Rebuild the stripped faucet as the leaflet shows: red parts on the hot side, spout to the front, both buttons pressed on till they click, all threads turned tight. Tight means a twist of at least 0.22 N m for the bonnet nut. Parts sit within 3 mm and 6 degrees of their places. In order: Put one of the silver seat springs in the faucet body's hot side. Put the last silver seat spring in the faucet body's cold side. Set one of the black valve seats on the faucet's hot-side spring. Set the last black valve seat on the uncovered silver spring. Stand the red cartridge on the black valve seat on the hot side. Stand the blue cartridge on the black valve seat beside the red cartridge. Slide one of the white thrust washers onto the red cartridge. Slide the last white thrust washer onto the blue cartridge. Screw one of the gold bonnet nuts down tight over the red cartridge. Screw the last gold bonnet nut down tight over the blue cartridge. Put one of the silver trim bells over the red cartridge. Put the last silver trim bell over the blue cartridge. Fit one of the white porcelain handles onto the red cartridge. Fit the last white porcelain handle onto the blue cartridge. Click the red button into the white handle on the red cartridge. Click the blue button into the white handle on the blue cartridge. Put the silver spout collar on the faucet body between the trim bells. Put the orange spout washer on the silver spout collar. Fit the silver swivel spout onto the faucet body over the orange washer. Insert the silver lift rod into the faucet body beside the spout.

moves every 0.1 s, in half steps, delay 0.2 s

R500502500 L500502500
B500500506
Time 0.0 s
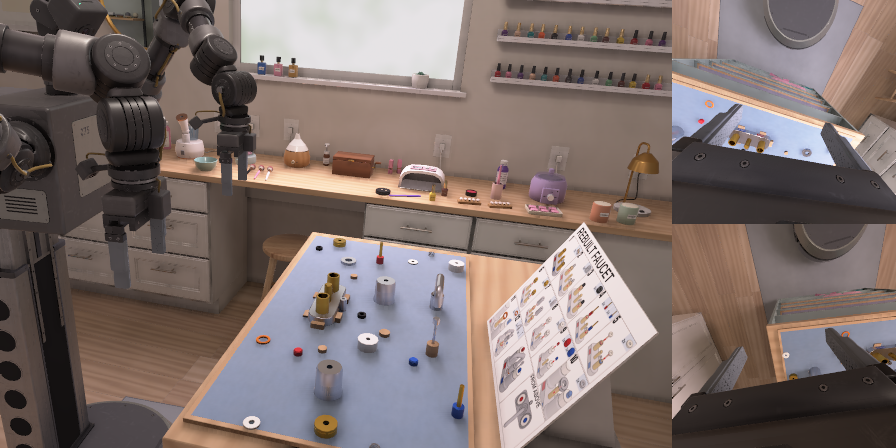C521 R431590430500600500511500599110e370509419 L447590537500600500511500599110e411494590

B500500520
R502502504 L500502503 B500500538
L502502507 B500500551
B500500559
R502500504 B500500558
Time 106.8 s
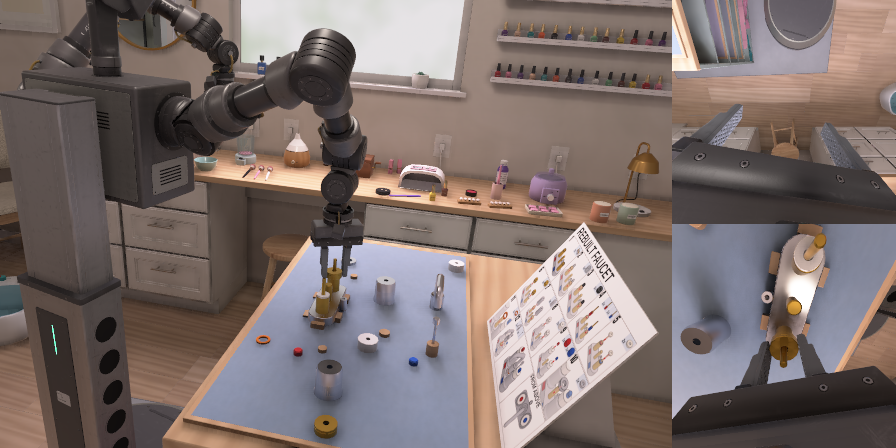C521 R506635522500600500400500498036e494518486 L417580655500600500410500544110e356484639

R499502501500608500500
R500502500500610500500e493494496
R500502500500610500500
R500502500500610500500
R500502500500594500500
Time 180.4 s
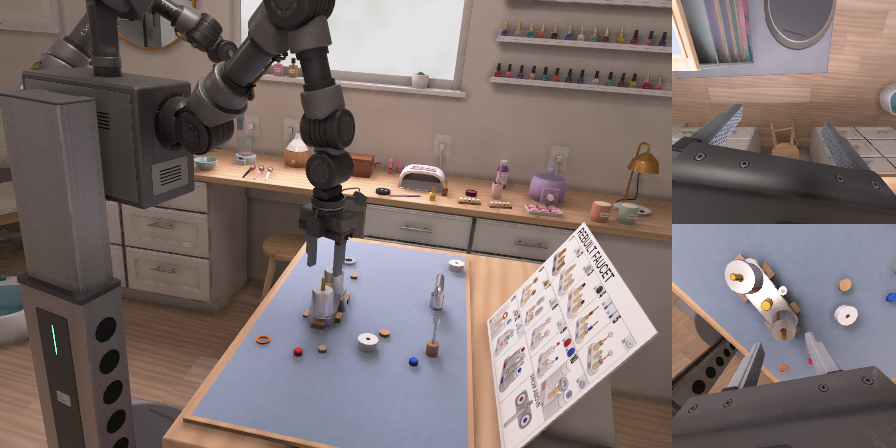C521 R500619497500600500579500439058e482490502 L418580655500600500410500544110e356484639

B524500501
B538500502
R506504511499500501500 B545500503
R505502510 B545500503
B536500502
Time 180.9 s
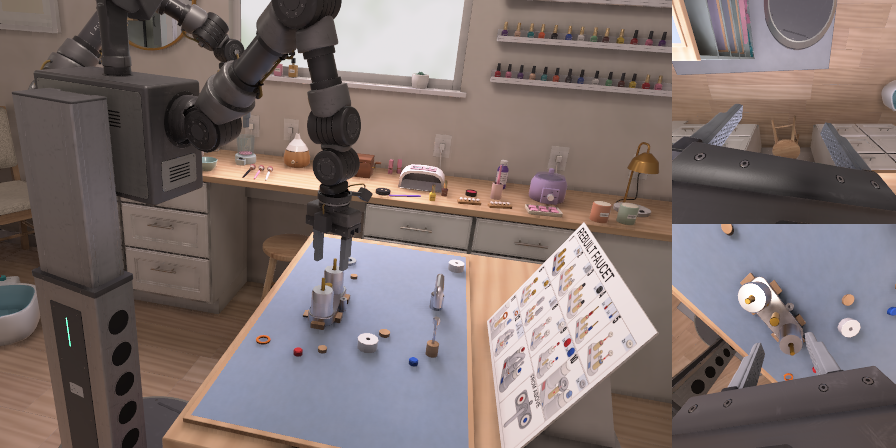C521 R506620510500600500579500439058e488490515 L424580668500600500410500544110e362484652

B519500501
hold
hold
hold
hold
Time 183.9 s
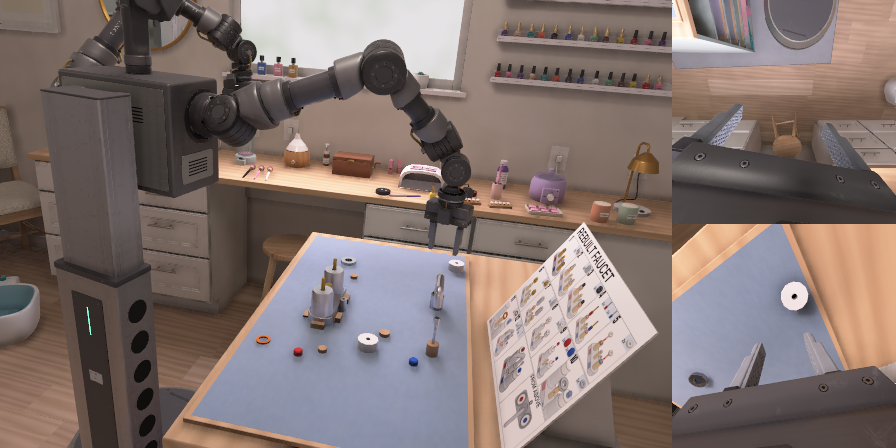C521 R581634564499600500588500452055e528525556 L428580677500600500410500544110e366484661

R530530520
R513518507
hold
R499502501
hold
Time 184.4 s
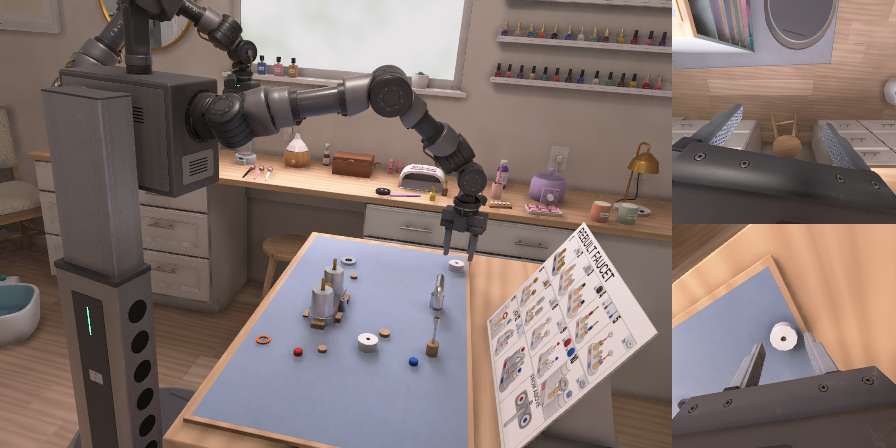C521 R589640569500600500589501453055e532535562 L428580677500600500410500544110e366484661

hold
hold
hold
R501502501
hold
hold
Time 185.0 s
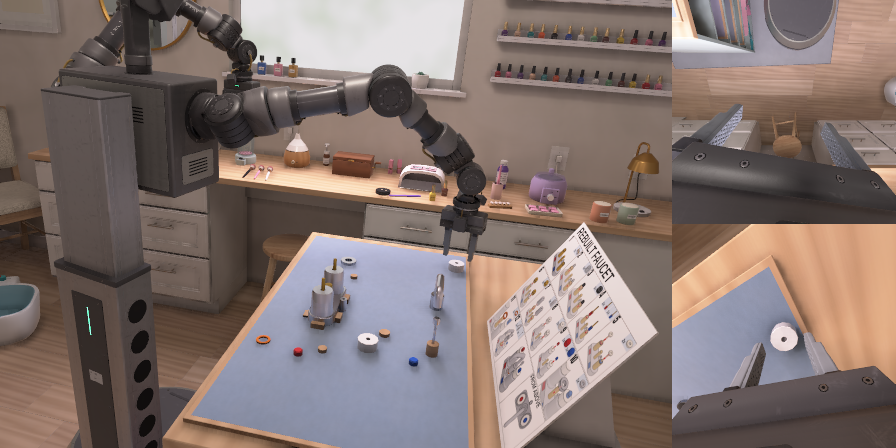C521 R589640569500600500589500454055e532535562 L428580677500600500410500544110e366484661

hold
R499512499499480499500
R499524499499464499500
R499532499499474501500
R500532500500490500500
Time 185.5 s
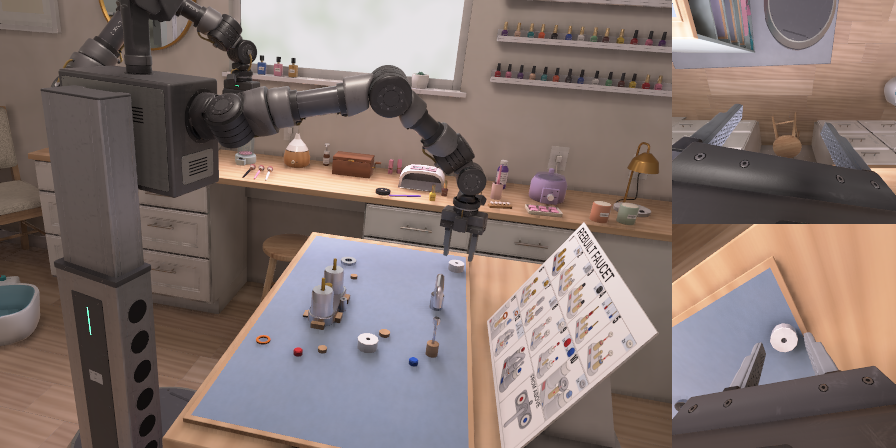C521 R589642569500600500593500462055e532536563 L428580677500600500410500544110e366484661

R500524500
R500514500
R500508500
R499506501500500500476
hold
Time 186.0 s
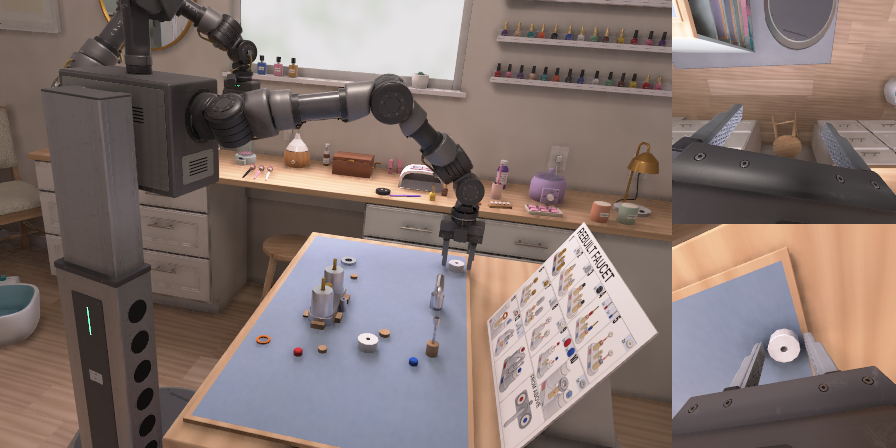C521 R589647569500600500595500470055e533540564 L428580677500600500410500544110e366484661

R500504500
hold
hold
hold
hold
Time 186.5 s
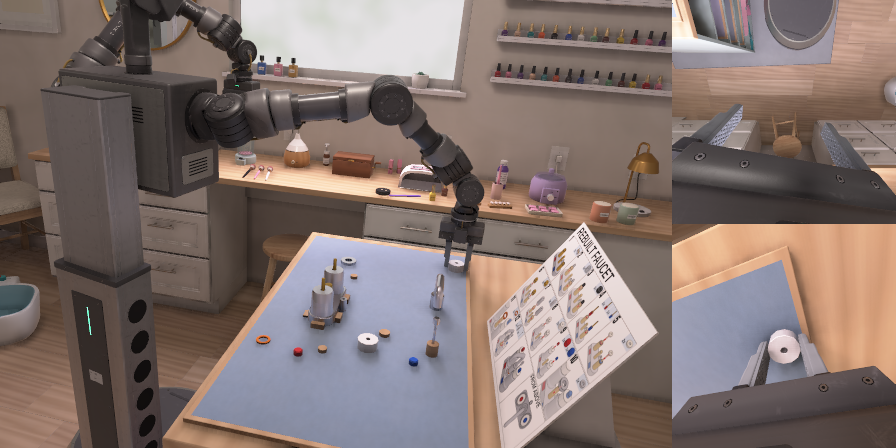C521 R589648569500600500595500470040e533541564 L428580677500600500410500544110e366484661

hold
R491484495
R478464488
R452454472500502500500
R426456456500506500500
R409462448501506501500
R404468444500506503500e460418458
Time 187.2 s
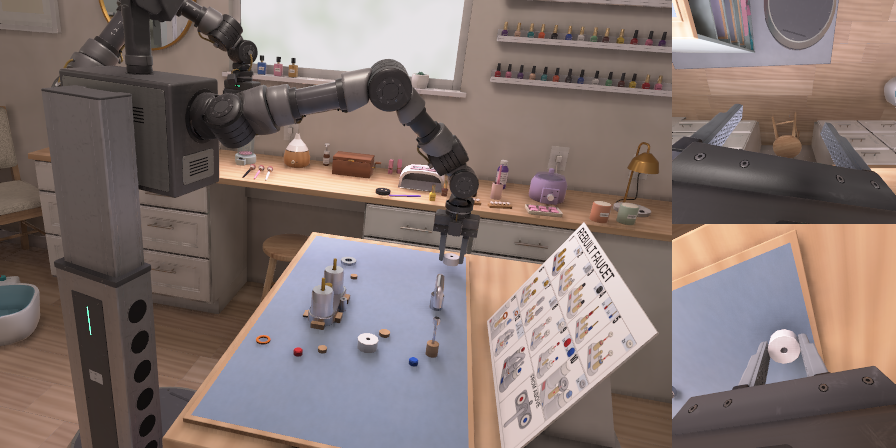C521 R580639563501600500595499468040e529527557 L428580677500600500410500544110e366484661

R406470443499506501500
R406470443499506501500
R406472446499506501500
R406472446499506501500
R406470443499506501500
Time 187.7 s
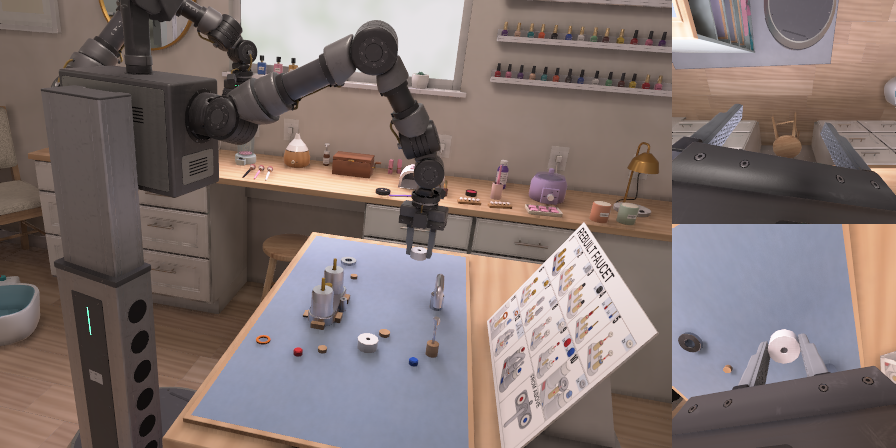C521 R554631548501600500593499463040e518508545 L428580677500600500410500544110e366484661

R406470443501506501500
R404472444501506501500e447446478
R404472444499506501500
R404470444499506501500
R407472447500506500500
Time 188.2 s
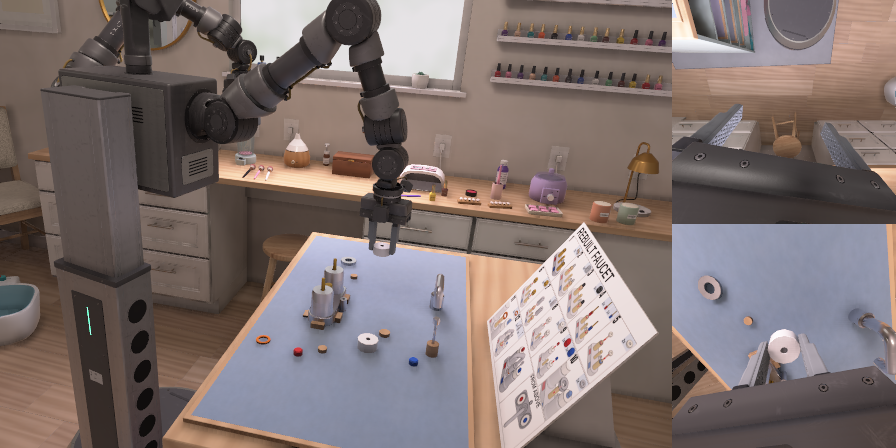C521 R529622533500600500591500458040e505495538 L428580677500600500410500544110e366484661

R409474445500506500500
R415480448
R435496461500504503500
R459510476
R484512491
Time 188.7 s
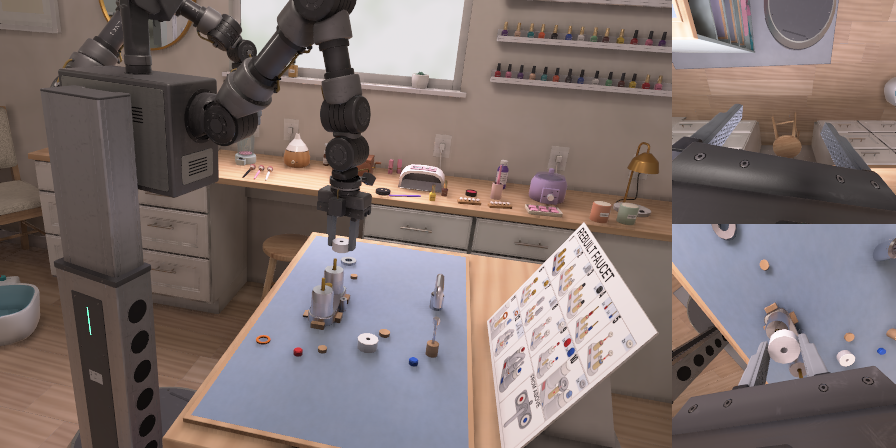C521 R506616520501600500588500453040e491487529 L427580677500600500410500544110e366484661

hold
hold
hold
hold
R499502499
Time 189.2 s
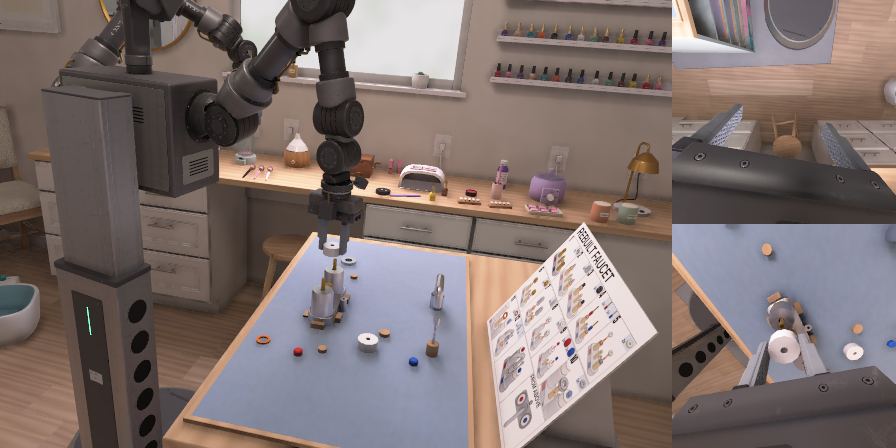C521 R504618518500600500588500453040e491488527 L428580677500600500410500544110e366484661

R503506503
R508514512
R511518518
R511518518
R508516512
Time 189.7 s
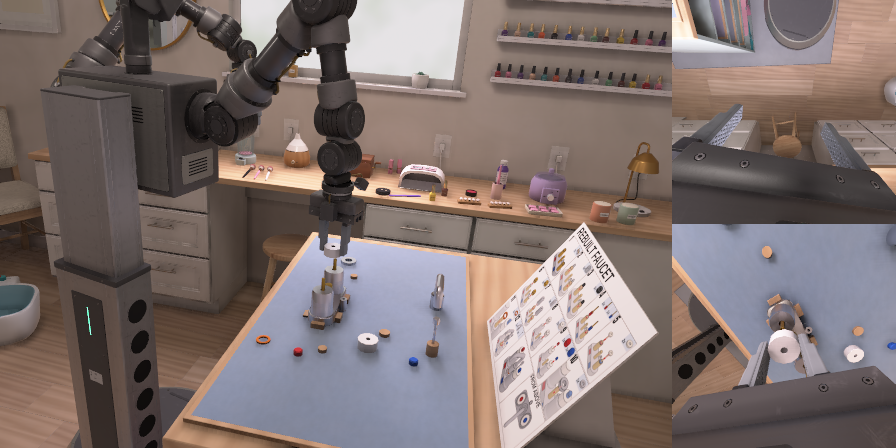C521 R505620520500600500588500453040e494490528 L428580677500600500410500544110e366484661

R503514506
R499514501
R499514501
R500512500
hold
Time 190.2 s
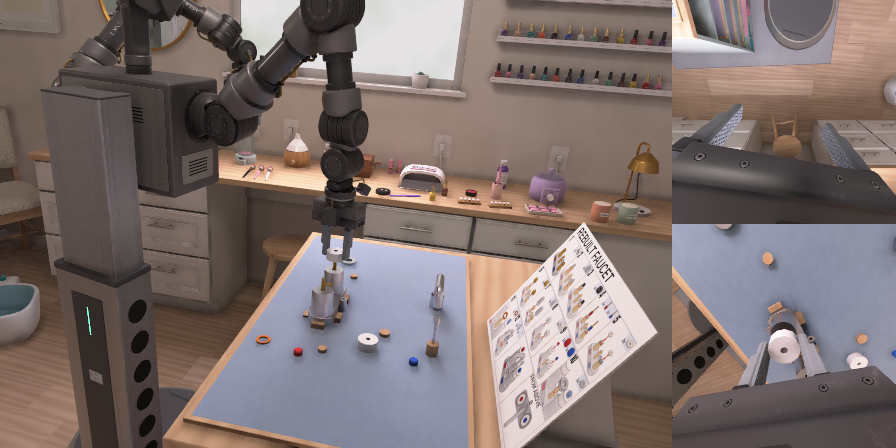C521 R506623522500600500588500453040e497493527 L428580677500600500410500544110e366484661

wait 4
R499500499
hold
hold
hold
R497520500
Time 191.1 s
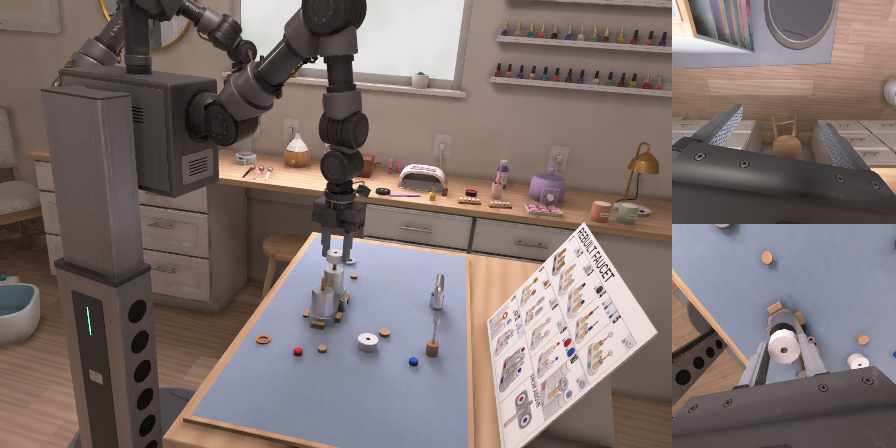C521 R506624522500600500588500453040e497493527 L428580677500600500410500544110e366484661

R497534500
R500534500
R500524500
hold
R497504500
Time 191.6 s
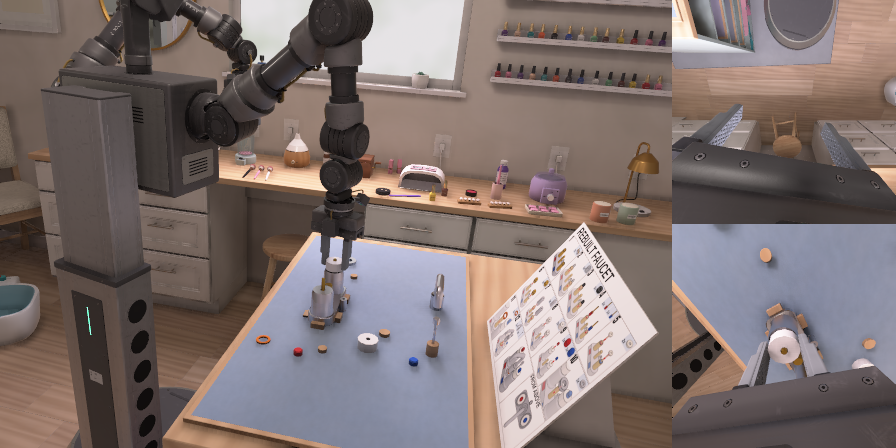C521 R506630522500600500588501453040e502498524 L428580677500600500410500544110e366484661

hold
hold
R500502500500500500500
hold
hold
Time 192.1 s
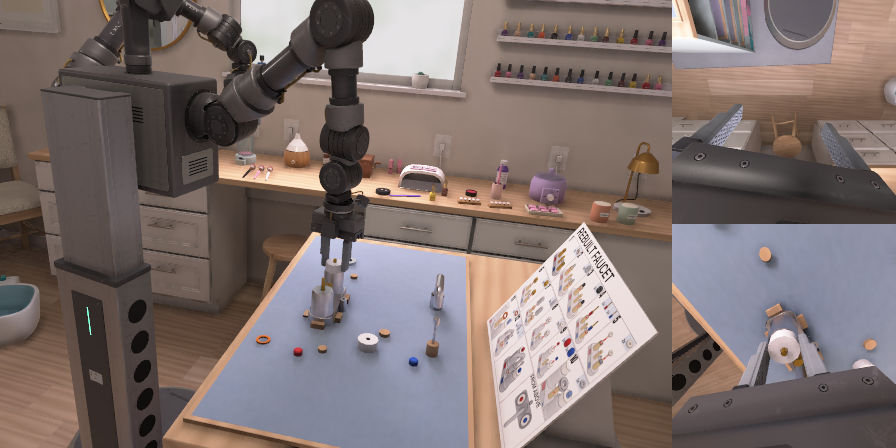C521 R506630522500600500588500453040e502499524 L428580677500600500410500544110e366484661

hold
R500502500500500500511
hold
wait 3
R499484499
R500462497
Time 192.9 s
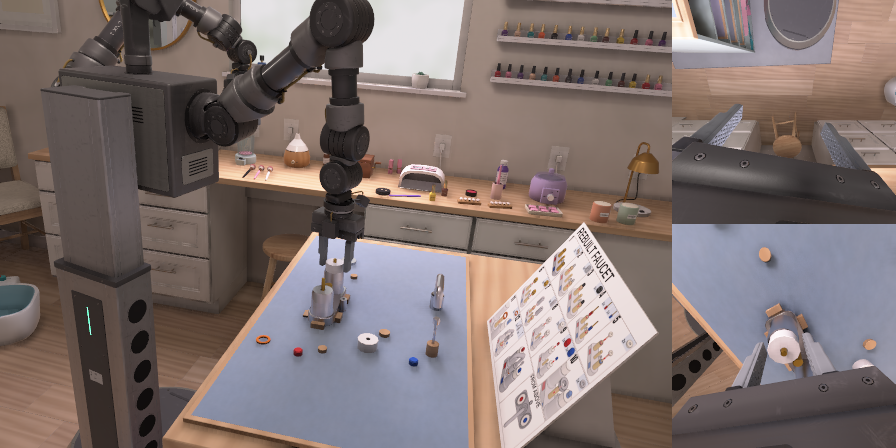C521 R506630522500600500588500453051e502499524 L428580677500600500410500544110e366484661

R505444480
R513438457
R524466430
R533506408500500500503
R537536398
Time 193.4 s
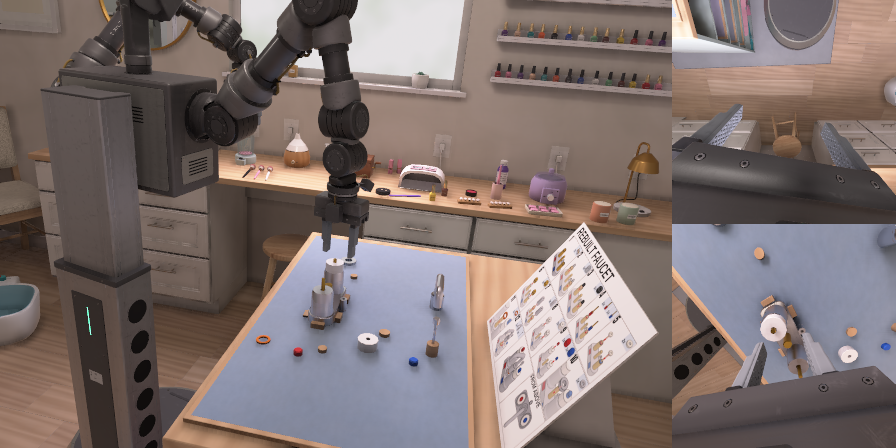C521 R510617511500600500588500453051e492489525 L427580677500600500410500544110e366484661

R539546397
R534546401
R532544404
R529548410
R529554415
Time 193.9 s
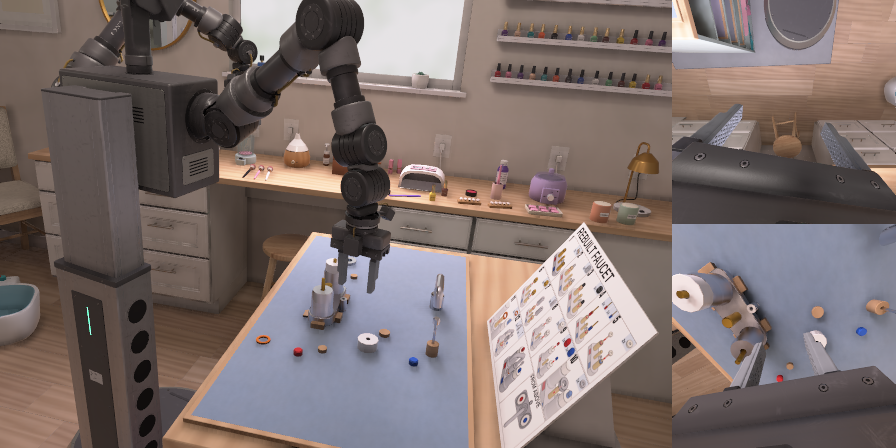C521 R519628486500600500588501453054e496504511 L428580677500600500410500544110e366484661

R523554440
R513550468
R505532488
R499512499
hold
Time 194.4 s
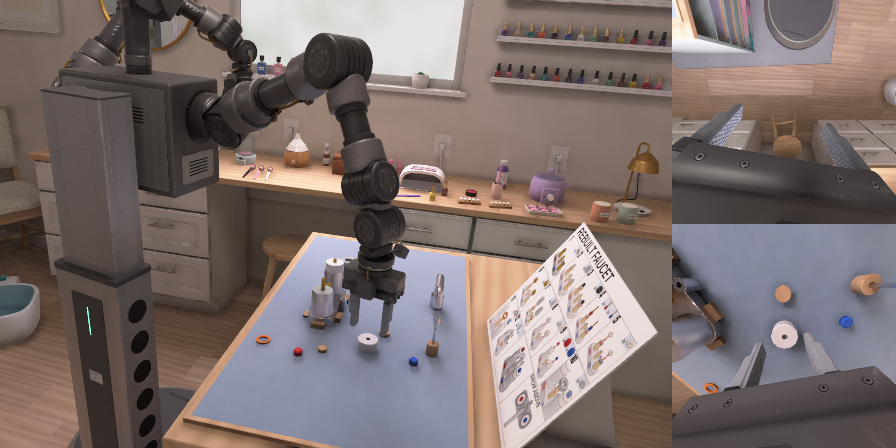C521 R524640473500600500588500453054e501518503 L428580677500600500410500544110e366484661

hold
R501522499
R501540499
R500540500
R500526500
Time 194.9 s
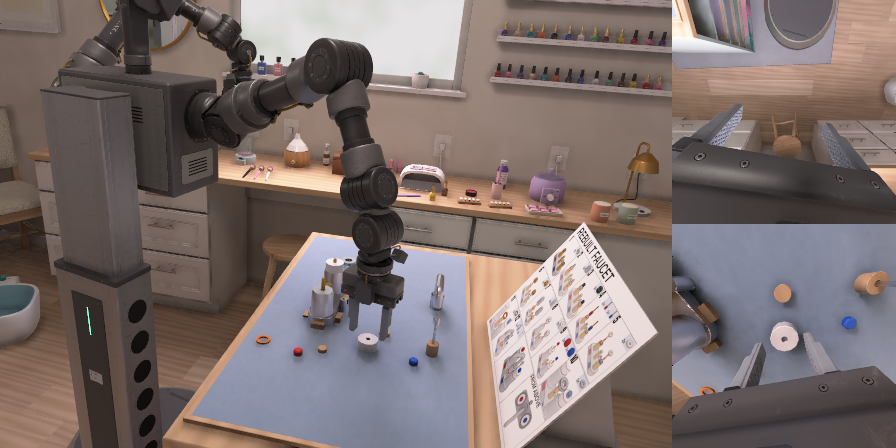C521 R523644473500600500588500453054e502522503 L428580677500600500410500544110e366484661

R499516501
R497510500
hold
hold
R501502499500500500477
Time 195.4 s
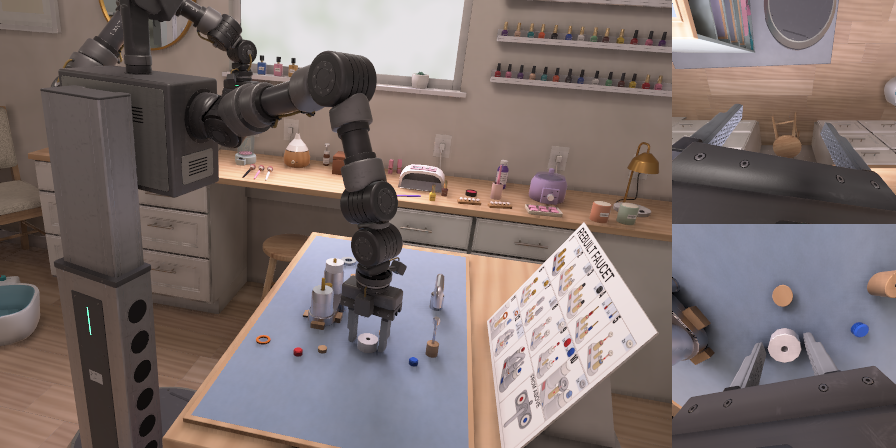C521 R523648473500600500588500453054e503525502 L428580677500600500410500544110e366484661

R500502500
hold
hold
hold
hold
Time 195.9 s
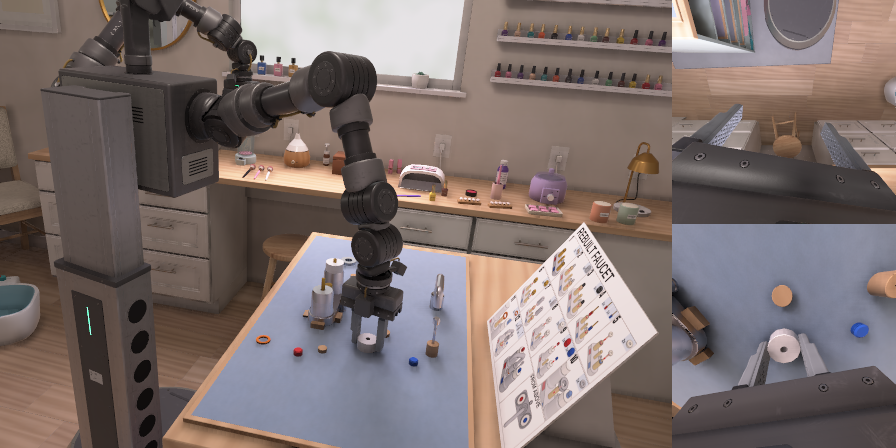C521 R523648473500600500588500453040e503525502 L428580677500600500410500544110e366484661

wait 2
R496484502
R490466507
R475448518
R462438530
R451434539
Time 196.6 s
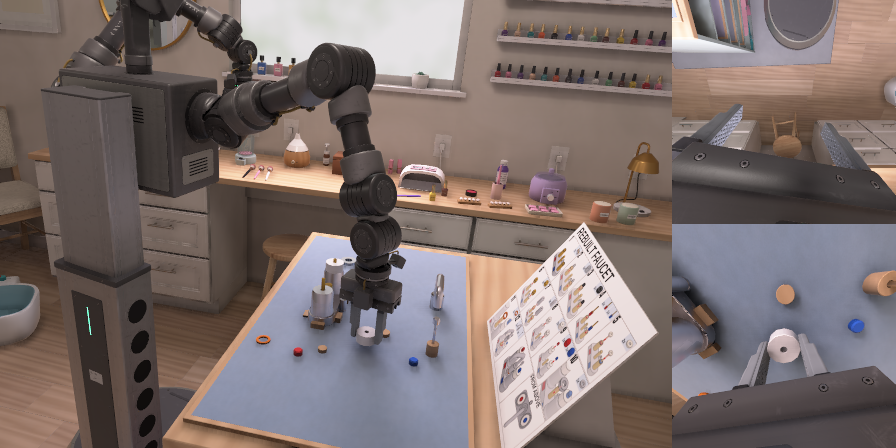C521 R520639475500600499588500453040e501518504 L428580677500600500410500544110e366484661

R445438545
R444438546
R444442546
R444444546
R446452543e478442553
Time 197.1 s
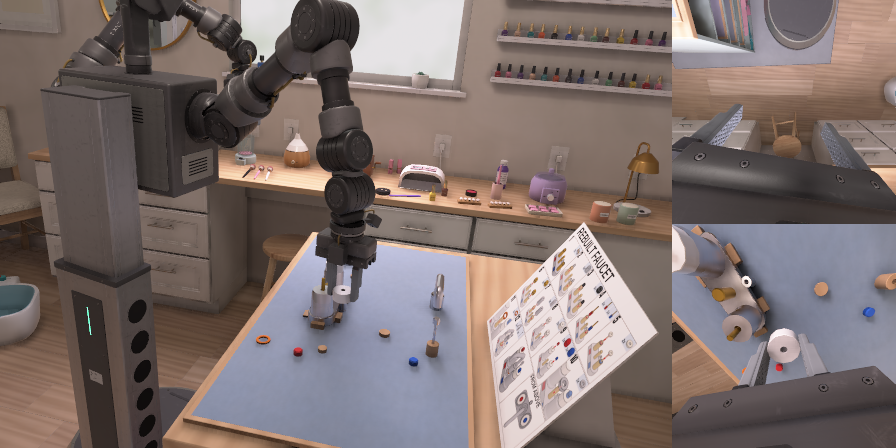C521 R507624486500600499588499453040e492498512 L428580677500600500410500544110e366484661

R462476530e500468547
R478498518e508490527
R490508507e505496513
hold
hold
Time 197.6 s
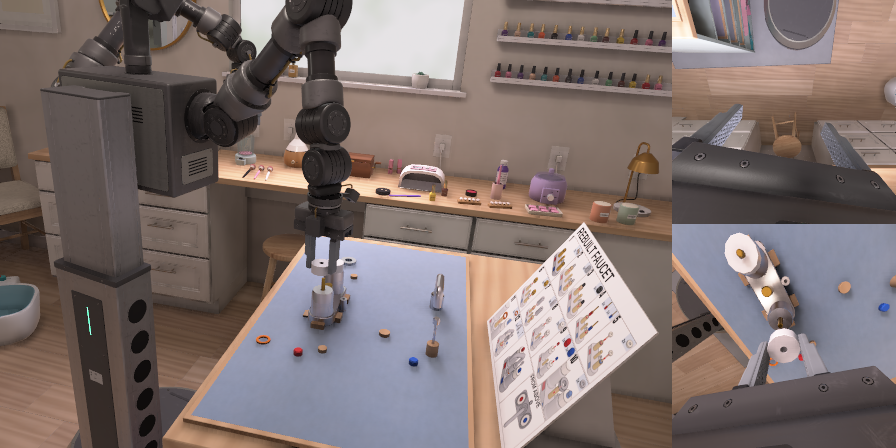C521 R498618493500600500588500453040e491492520 L428580677500600500410500544110e366484661

hold
hold
hold
R505510507
R506516514
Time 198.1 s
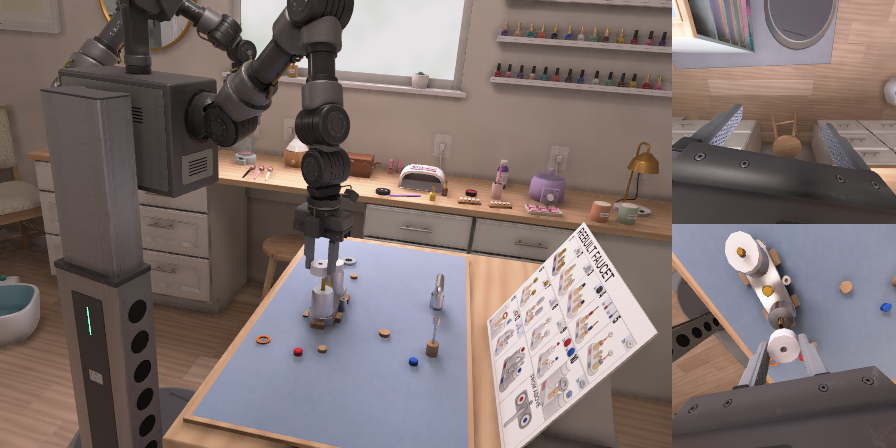C521 R498618493500600500588500453040e491492520 L428580677500600500410500544110e366484661

R506518517
R506516517
R503516511
R500516506
R500514500
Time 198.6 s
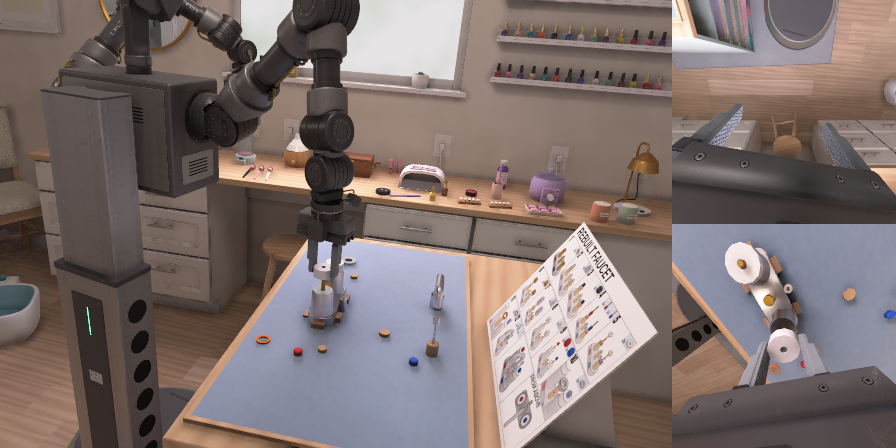C521 R500622497500600500588500453040e494494520 L428580677500600500410500544110e366484661

R500512500
hold
R499504501
hold
hold
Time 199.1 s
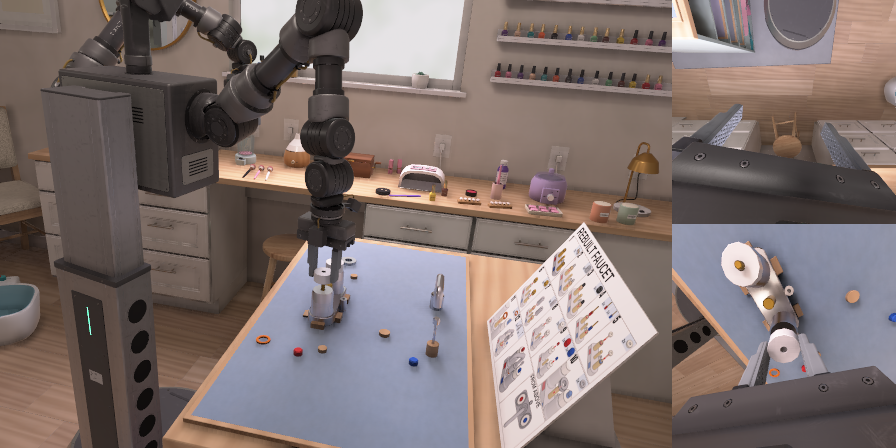C521 R500624497500600500588500453040e495496519 L428580677500600500410500544110e366484661

R499518499
R499534499
R499534499
R499522499
R500510500
hold
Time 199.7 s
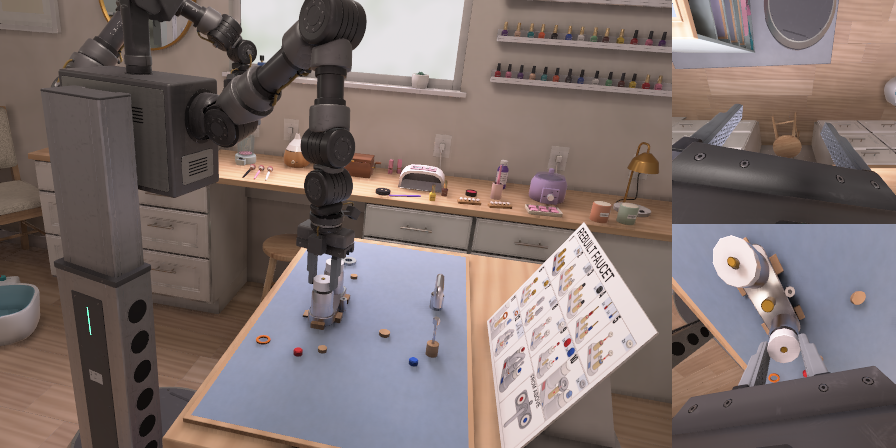C521 R500630497500600500588500453040e498501516 L428580677500600500410500544110e366484661

hold
hold
R499504499500500500511
hold
hold
